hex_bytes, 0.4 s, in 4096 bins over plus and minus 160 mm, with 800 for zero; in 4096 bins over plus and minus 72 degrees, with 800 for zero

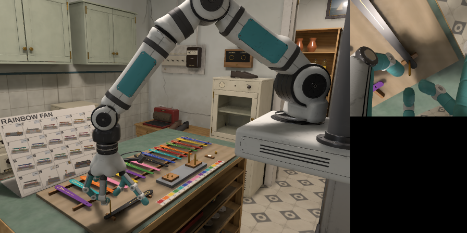R -187 402 667, 0 100 0, -59 0 -81, 30, tips 0 -23 133, 112 -37 129, 13 19 132, -13 19 132, -112 -37 129. Base. Camera 480, 0 21 98, 100 -2 0

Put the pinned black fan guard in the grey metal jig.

8147FF840800800800D688008337FB8008008007E17DD80781F7DD807800800800800800800
